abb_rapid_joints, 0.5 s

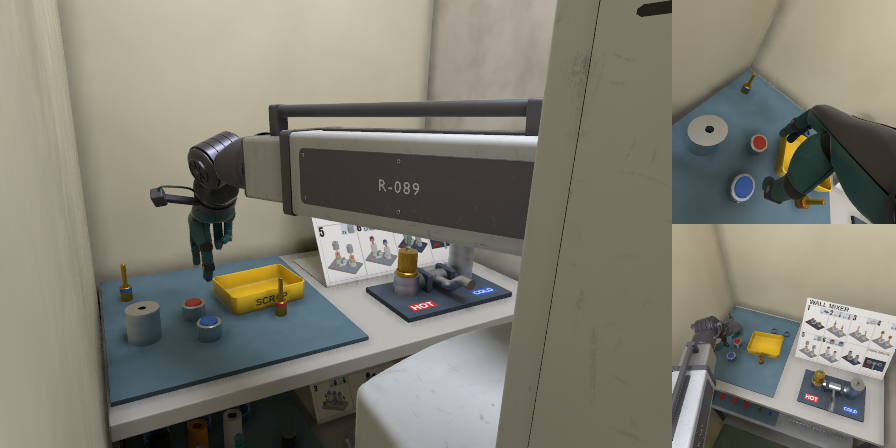R joints -26 87 60 -18 -54 33, 647 251 131, 0 1 -100, 100 -1 0, 63, tips 15 8 122, 24 86 123, 6 86 123, -8 31 78, -18 32 69. Torso joints 699. Base. Camera -147 353 433, 88 -39 -28, -40 -92 2
MoveAbsJ [-25.6,87.0,60.2,-18.5,-54.1,32.6], vmax, fine, tool0;
g_MoveTo 63.2;
Set_thumb [15.2,8.2,122.0];
Set_index [23.6,86.5,123.2];
Set_middle [6.5,86.2,122.6];
Set_ring [-8.5,31.4,77.6];
Set_little [-18.2,31.6,69.2];
Set_torso [698.9];
Set_base [0.0,0.0,0.0];

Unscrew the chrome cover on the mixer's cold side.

MoveAbsJ [-20.8,88.0,43.9,-27.5,-61.7,50.4], vmax, fine, tool0;
Set_thumb [15.3,7.6,122.3];
Set_index [23.6,86.4,123.2];
Set_middle [6.5,86.2,122.5];
Set_ring [-8.6,31.5,78.0];
Set_little [-17.9,32.0,70.1];
